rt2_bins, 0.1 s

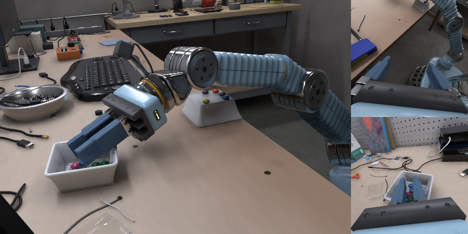R 797 0 946, 89 31 -34, 33 -94 0, 20. L 393 296 944, 27 -76 -59, -91 -40 9, 94. Camera 789 437 1165, -27 -88 -39, -95 32 -6

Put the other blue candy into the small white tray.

0 123 126 136 127 131 131 202 128 128 128 128 128 128 0
